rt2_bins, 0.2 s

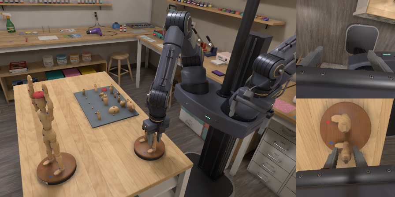R 464 6 81, 0 0 -100, -100 6 0, 36. L 240 256 265, 0 0 -100, 0 -100 0, 110. Base. Camera 923 499 707, -54 -66 -52, -80 60 7

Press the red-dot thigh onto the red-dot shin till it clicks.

0 128 128 136 128 128 128 151 128 128 128 128 128 128 0 128 128 128
